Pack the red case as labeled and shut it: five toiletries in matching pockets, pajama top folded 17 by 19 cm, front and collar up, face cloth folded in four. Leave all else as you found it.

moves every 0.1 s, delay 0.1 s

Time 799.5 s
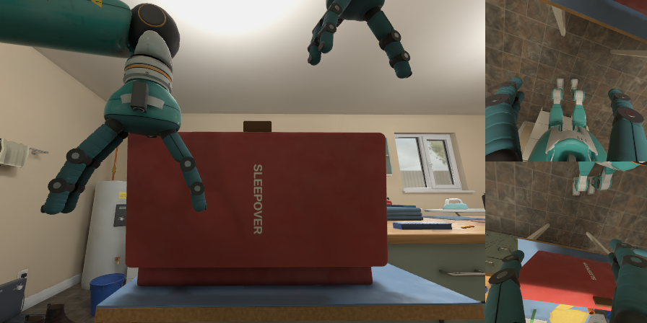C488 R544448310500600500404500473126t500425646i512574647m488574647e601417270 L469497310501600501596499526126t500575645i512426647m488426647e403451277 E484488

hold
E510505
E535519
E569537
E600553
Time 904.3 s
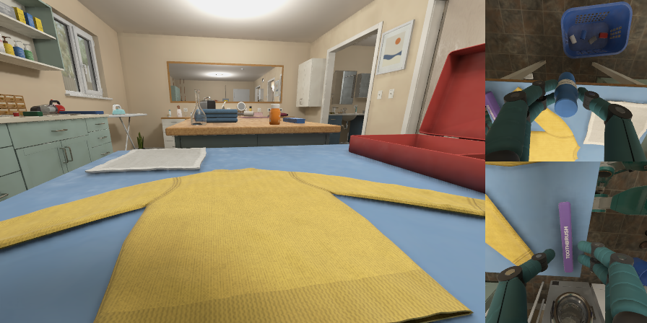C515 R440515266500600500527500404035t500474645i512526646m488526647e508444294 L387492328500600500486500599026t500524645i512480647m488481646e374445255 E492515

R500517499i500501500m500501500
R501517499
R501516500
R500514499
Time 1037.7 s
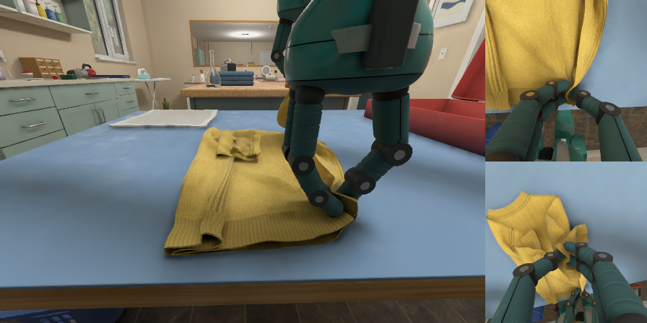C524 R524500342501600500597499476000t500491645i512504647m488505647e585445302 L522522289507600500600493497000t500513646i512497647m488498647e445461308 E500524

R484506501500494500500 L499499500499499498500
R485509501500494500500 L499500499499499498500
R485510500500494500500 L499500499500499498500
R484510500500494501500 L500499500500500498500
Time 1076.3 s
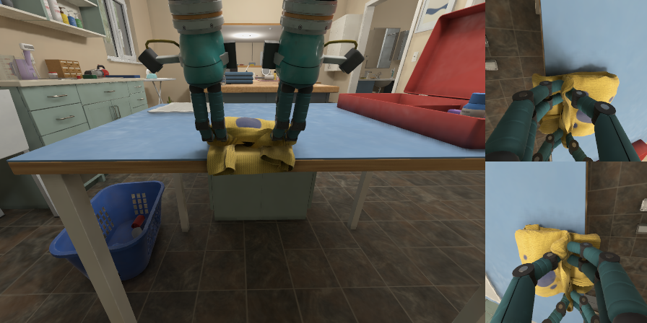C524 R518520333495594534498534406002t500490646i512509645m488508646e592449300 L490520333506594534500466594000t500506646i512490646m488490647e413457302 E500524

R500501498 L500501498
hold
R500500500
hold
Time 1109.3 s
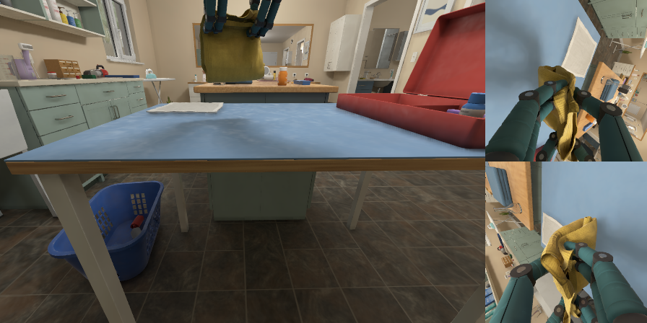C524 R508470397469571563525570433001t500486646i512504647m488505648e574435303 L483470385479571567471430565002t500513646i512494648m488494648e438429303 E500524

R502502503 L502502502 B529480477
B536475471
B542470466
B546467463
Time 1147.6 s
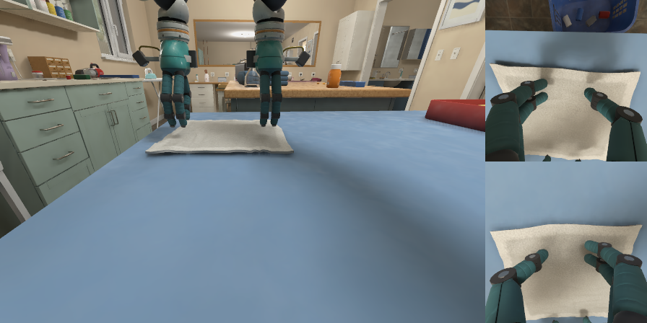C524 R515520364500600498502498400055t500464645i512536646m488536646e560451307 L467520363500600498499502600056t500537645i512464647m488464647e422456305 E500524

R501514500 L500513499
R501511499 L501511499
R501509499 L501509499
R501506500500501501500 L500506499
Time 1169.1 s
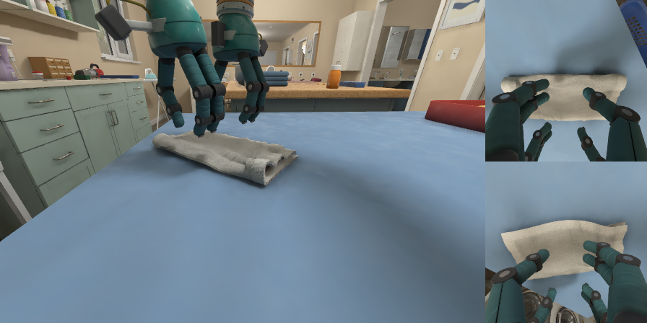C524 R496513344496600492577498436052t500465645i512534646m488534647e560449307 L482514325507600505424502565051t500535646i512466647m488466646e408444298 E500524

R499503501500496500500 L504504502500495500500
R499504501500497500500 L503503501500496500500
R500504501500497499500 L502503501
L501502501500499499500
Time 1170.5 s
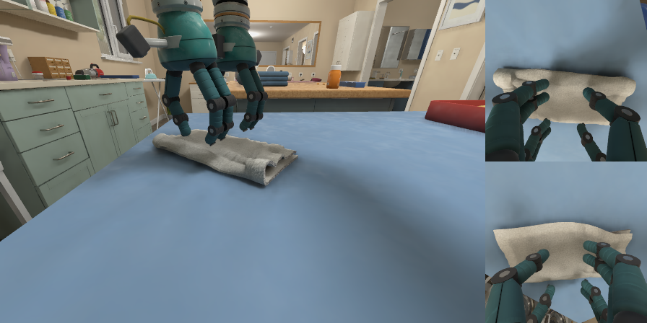C524 R496517344498600491582496443052t500465645i512534646m488534647e558452307 L484518326508600505418503558051t500535646i512466647m488466646e410447300 E500524

R500514498 L500514500
R499514498 L500513500
R499512499499500501500 L500511500
R499509499 L499509500
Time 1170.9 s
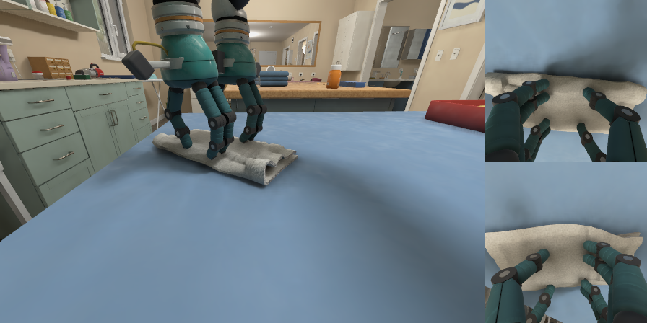C524 R496524343498600491582496443052t500465645i512534646m488534647e558456308 L484524326508600505418503558051t500535646i512466647m488466646e411450300 E500524

R500506499 L499506500
R500505499 L499505499t500501500
hold
R500505499t500499501 L499505500499501500500
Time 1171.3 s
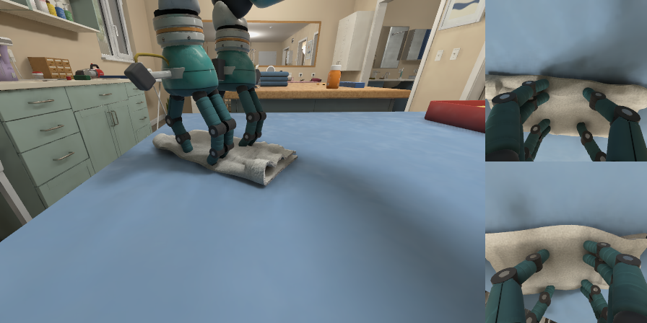C524 R495525344497600491582497443051t500466645i512534646m488534647e558457308 L484526327508600506418503558051t500535645i512466646m488466646e411451301 E500524

hold
Ri500500501
Rt500503501i500496501m500496500 Lt500497500i500504500m500504500
R500505500499500499500t500505500i500495500m500495500 Lt500496500i500505500m500505500
Ri500495500m500495500
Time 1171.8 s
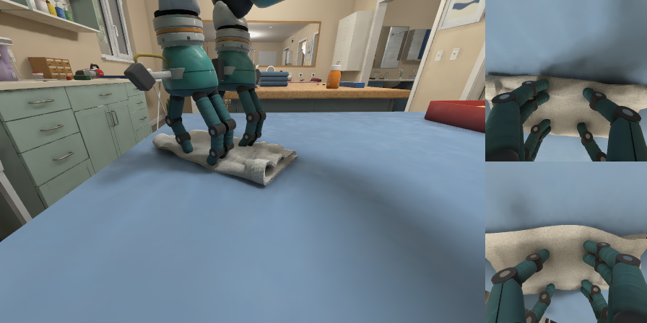C524 R495525344497600491582497443050t500466646i512533647m488533647e558457308 L484526327508600505419503558050t500534645i512467646m488467646e411451301 E500524

Rt500505500i500495500m500495500 Lt500496500i500505500m500505500
Rt500505500i500495500m500494500 Lt500496500i500505500m500505500
Ri500495500 Lt500496500
Rt500505500i500495500m500494500 Lt500496500i500505500m500504500
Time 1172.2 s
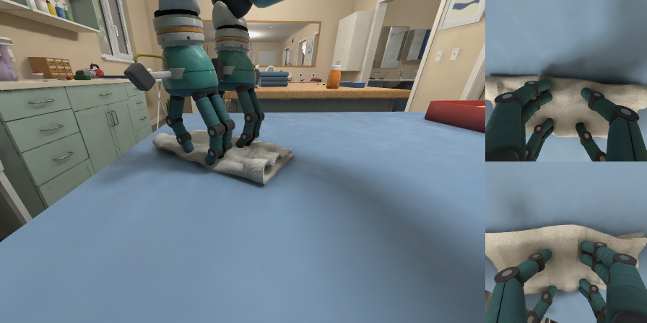C524 R495525344497600491582497442040t500470645i512528647m488527647e558457308 L484526327508600505419503558042t500531645i512471646m488472646e411451301 E500524

Rt500505500i500495500m500494500 Lt500496500m500504500
Ri500495500m500494500 Lt500496500i500504500m500504500
Rt500505500i500495500m500494500 Lt500496500i500504500m500504500
Ri500495500m500494499 Lt500496500i500504500m500504500
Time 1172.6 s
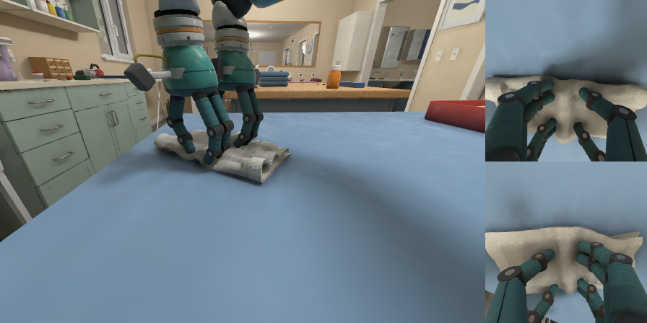C524 R495525344497600491582497443032t500474645i512524646m488522647e558457308 L484526327508600505419503558036t500528645i512474646m488475646e411451301 E500524

Rt500504500i500496500m500494499 Lt500496500i500504500m500504500
Rt500504500i500496500m500494499 Lt500496500i500504500m500504500
Rt500504500i500496500m500495500 Li500504500m500504500
Rt500504500i500496500m500496500 Lt500496501m500504501
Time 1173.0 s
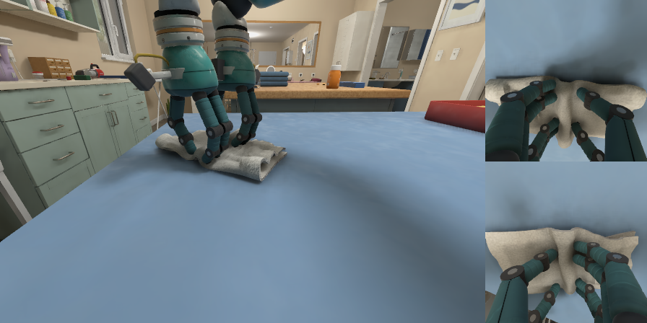C524 R495525344497600490582497443022t500478645i512518646m488516646e558457308 L484526327508600505419503558028t500524645i512478646m488480646e411451301 E500524

Rm500496500 Li500504501m500504501
Rt500504501i500497501m500495500 Lt500496500m500504500
Ri500497501m500495500 Lt500495500i500504501m500506500
Rt500504501i500496501m500495500 Lt500495500i500505500m500506500
Rt500505500i500495500m500494500 Lt500495500i500505500
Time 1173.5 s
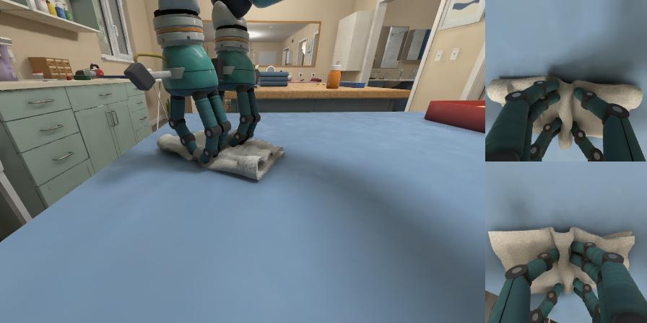C524 R495525344497600490582497443014t500482646i512514647m488512647e558457308 L484525327508600505419503558019t500520645i512482647m488484647e411451301 E500524

Rt500501500i500495500m500494500 Lt500495500i500505500m500506500
Ri500494499m500493499 Lt500494500i500505500m500506499
Ri500494500m500492499 Lt500497500i500505500m500507499
R501506500i500494500m500492499 L499505500t500500499i500505500m500507499
Ri500494500m500497499 Lt500500499i500506500
Ri500498499m500497498 Lm500507499
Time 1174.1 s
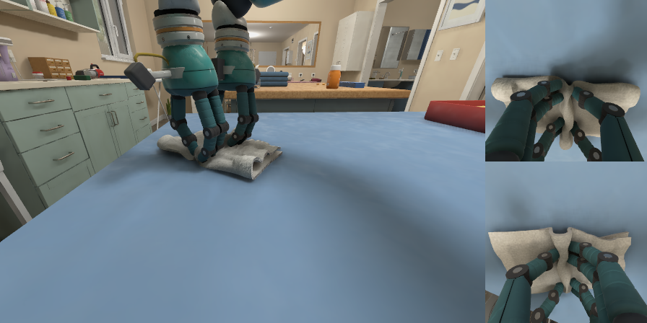C524 R495525343497599490582497443009t500482646i512509647m488506648e558457308 L484525327508600505419503558011t500517646i512488647m488490647e411451301 E500524

Rt500510497i500493497m500491496 Li500506500
Rt500518493i500487494m500485493 Li500501499m500504499
Rt500524489i500482491m500480490 Lt500491497i500507497m500507497
Lt500482493i500513494m500513494
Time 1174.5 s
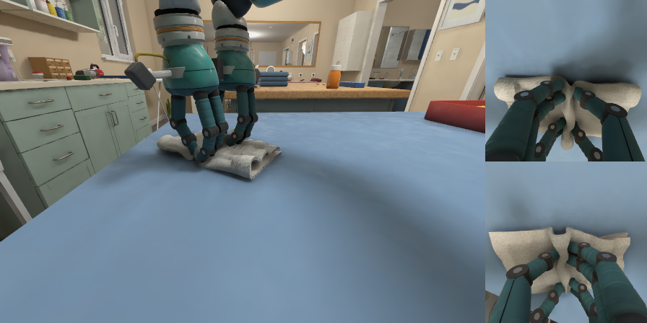C524 R495525343497599490582497443005t500484645i512506646m488505647e558457308 L484525327508600505419504558010t500518646i512490647m488493647e411451301 E500524

Rm500482491 Lt500477489i500517492m500518491
Rt500521490i500485493 Lt500478490
Lm500516492
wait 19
R500501501 L500500499
R499497501 L501496499
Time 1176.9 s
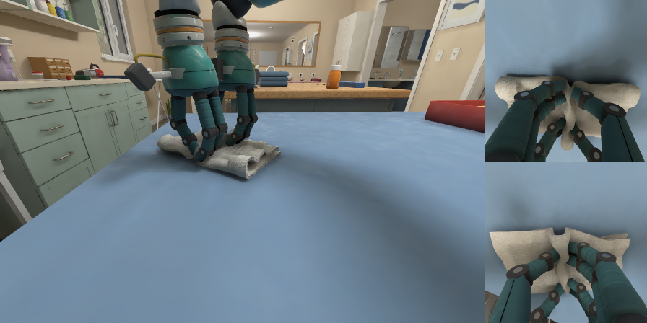C524 R495525343497599490582497443004t500484645i512506646m488505647e558457308 L484525327508600505419503558005t500515645i512492646m488495646e411451301 E500524

R499492501 L500492499
R500488500 L500488500
R501485500501501500500 L500485500
R500483500501501501500 L500483500
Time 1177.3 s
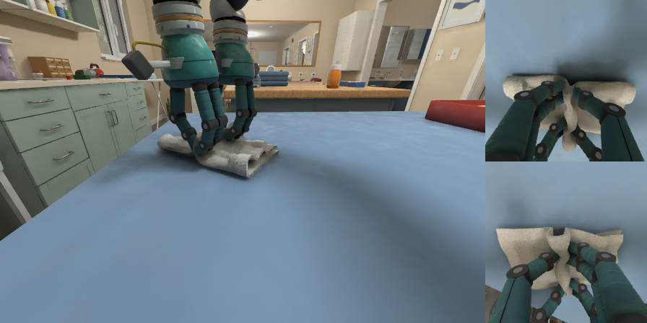C524 R495521343498599490582496443004t500484645i512506646m488505647e558454307 L485521326508600505419503558004t500515645i512492646m488495646e411449300 E500524

R500480500501501501500 L500481500501501501500
R501479500500502501500 L500479500
R501478500500502501500e502494500 L500478500501501501500e502485497
R501478500501502501500e503485498 L500477501501502502500
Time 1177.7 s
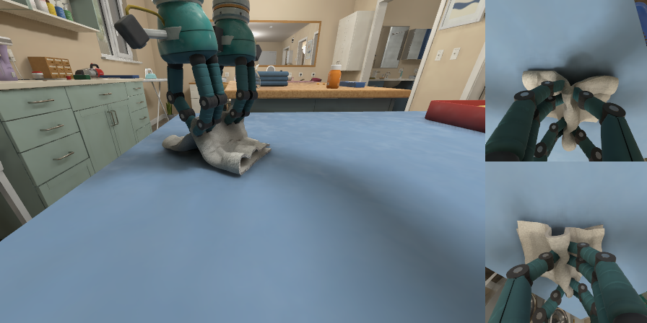C524 R495512343496600491581498441004t500484645i512506646m488505647e560450307 L485513326507600506419502559004t500515645i512492646m488495646e411443299 E500524

R501479500501503501500 L499479501500502502500
R501480500501503501500 L499480501500503501500
R501480501501504501500 L499480502501504501500
R503483501501506501500 L500483503501506501500
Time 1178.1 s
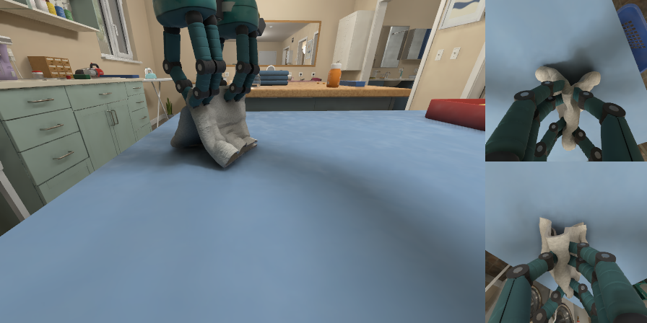C524 R495502343494600493578500438004t500484645i512506646m488505647e561443306 L484502327505600507422500562004t500515645i512492646m488495646e411438298 E500524

R504483501501508501500 L500484504501508501500
R505484501501510501500 L500484506501509501500
R505486502501511501500 L499486507501510501500
R505488503501511501500 L500488507501511501500
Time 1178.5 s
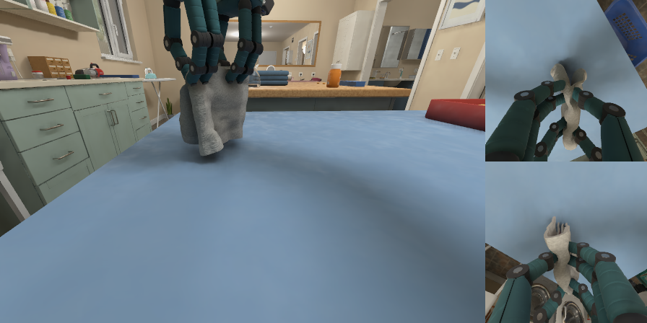C524 R497495344492600496570502428004t500484645i512505646m488504647e564439305 L484495329505600508430498571004t500515645i512492646m488495646e412436298 E500524

R505490502501512501500 L500490508501512502500
R505492502501513501500 L500492508501513502500
R506493502501514501500 L501493509501514501500e503496500
R506493502501514501500 L501494510501514501500
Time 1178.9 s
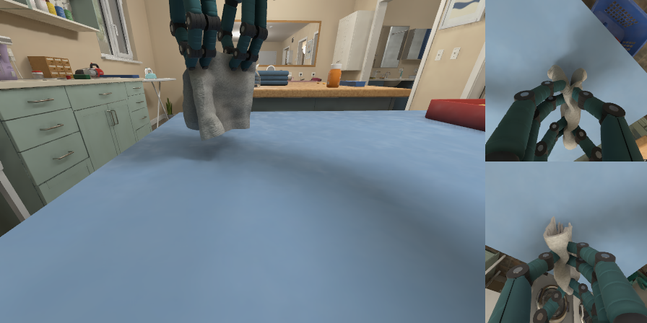C524 R499491345490599499555505417004t500484645i512505646m488504647e567436304 L484491332504600508444495583003t500515645i512492646m488496646e413435298 E500524

R506494502502515501500 L501494511502515501500
R506495502502516501500 L501495511502515500500
R505494501501517501500 L501494512502516500500
R505495501501517500500 L502495512502517501500
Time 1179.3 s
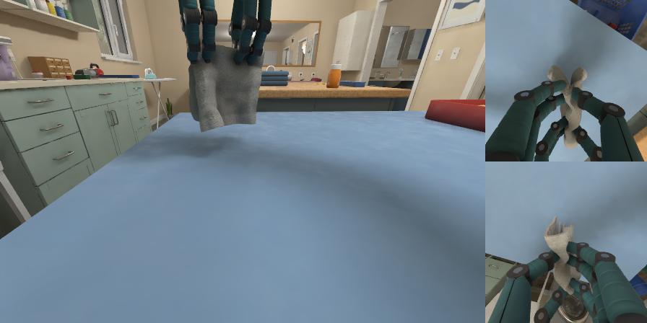C524 R501489345489599503538507408003t500484645i512505646m488504647e570434302 L484489337505599510462493592003t500514645i512493646m488496646e415436298 E500524

R505496502502517500500 L502496512502517501500
R505496502502516500500 L502496512501516500500
R504496501502516500500 L503496513501516500500
R504496501502517500500 L503496513502517500500
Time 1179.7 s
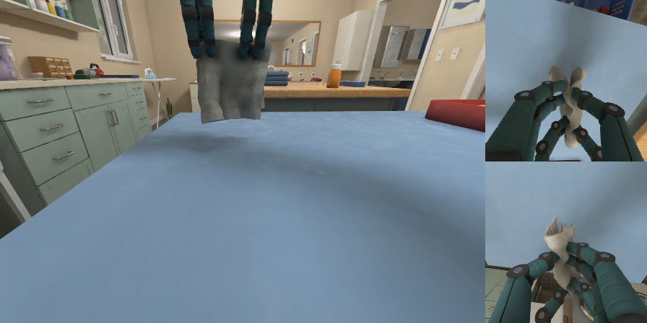C524 R504487346490599509511510401003t500484645i512505646m488504647e573431301 L486487342507599510488491599002t500514645i512493645m488496646e417437300 E500524

R504496501502517500500 L503496512502517500500
R503495501502517500500 L504496512502516500500
R502496501502517500500 L504496512502517499500
R502496502502517500500 L505497513502518499500m500514493
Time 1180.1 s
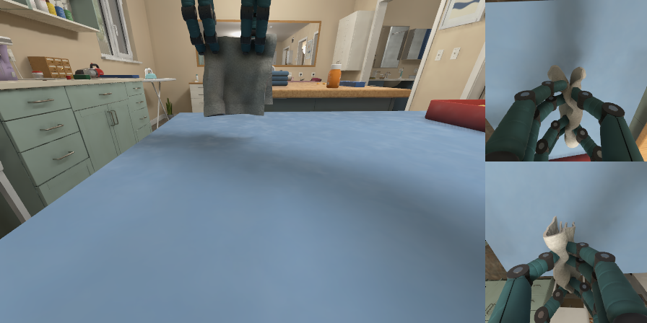C524 R505485347492599513488512401003t500484645i512505646m488504647e573429300 L487485347509599511510488599002t500514645i512493645m488497645e419438301 E500524

R502496502502518499500 L505497513502518499500
R502496501501518499500 L505497513502517500500i500514494
R501497501501518499500 L506497512502517499500
R501497502502517499500e493492497 L507497512502517499500
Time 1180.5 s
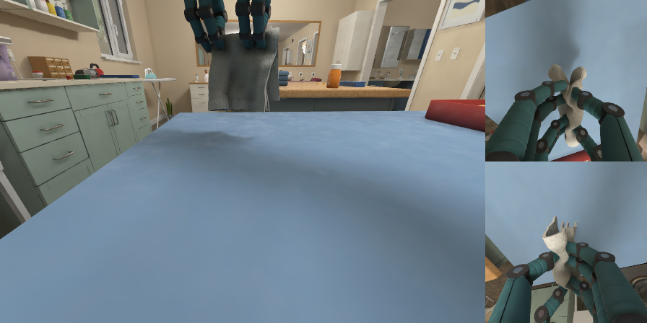C524 R506483347497599517463515408003t500484645i512505646m488504647e572427299 L489483353513599511535485592001t500514644i512493645m488497645e423439302 E500524

R501497502502516499500 L506497511502517499500
R501497502501516499500 L506497510502516499500
R500497502501515499500 L506498510501514499500i500514493
R499498501501513499500 L505498509501513499500
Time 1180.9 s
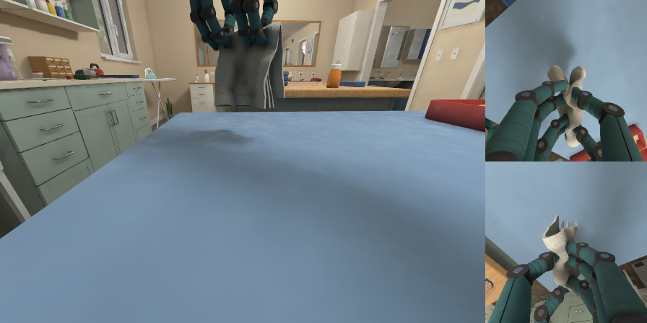C524 R507482348503598519442517420003t500484645i512505646m488504647e568424298 L492482358517598510557482580001t500514644i512494645m488497645e427441304 E500524

R500499501501512499500 L505498507501512499500
R500499501501511499500 L504498506501511499500
R499498501501510500500 L504499506501510500500
R499498501501509500500 L504499505501509500500
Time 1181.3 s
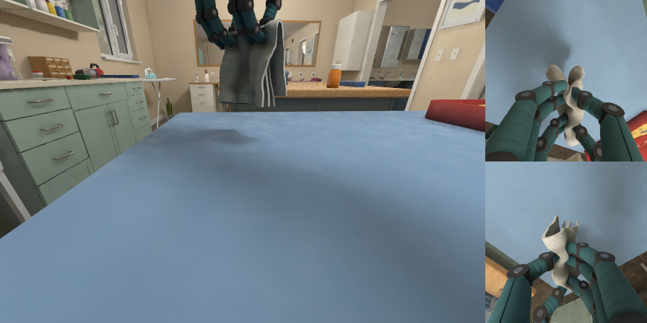C524 R507481349508598519427519434003t500484645i512505646m488504647e565423298 L494481361520598507571480567001t500514644i512494645m488497645e433442305 E500524

R500499501501509499500 L504499504500508499500
R500500501501508499500 L504499504500507499500
L502500502500505500500
hold
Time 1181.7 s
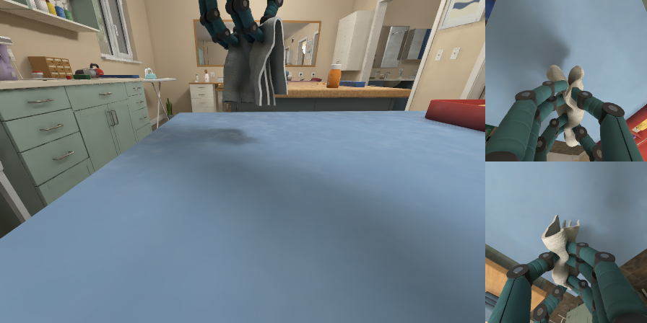C524 R507481349511597519420521443003t500484645i512505646m488504647e563422298 L496481363522597505578480559001t500513644i512494645m488497645e436442305 E500524

hold
hold
hold
hold
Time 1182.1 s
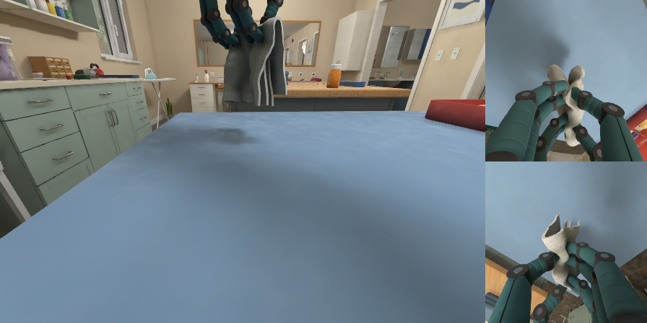C524 R507481349511597519420521443003t500484645i512505646m488504647e563422298 L496481363521598505579480558001t500513644i512494645m488497645e436442305 E500524

hold
hold
hold
hold
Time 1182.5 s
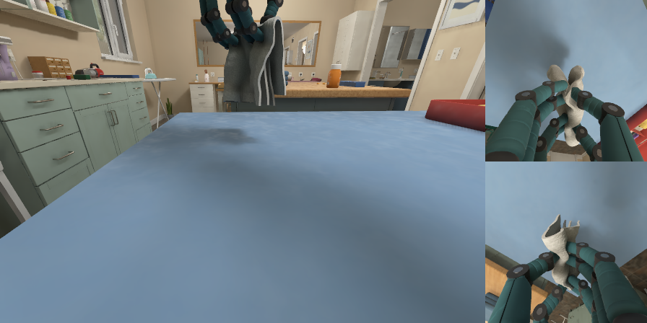C524 R507481349511597519420521443003t500484645i512505646m488504647e563422298 L496481363521598505579480558001t500513644i512494645m488497645e436442305 E500524

hold
hold
hold
hold
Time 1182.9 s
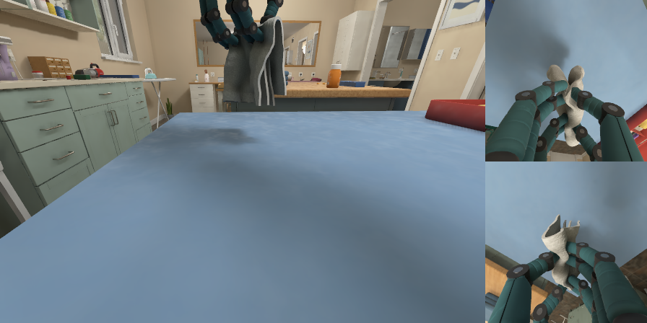C524 R507481349511597519420521443003t500484645i512505646m488504647e563422298 L496481363521598505579480558001t500513644i512494645m488497645e436442305 E500524

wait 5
B501497497
B502494494
B503490491
B503487487
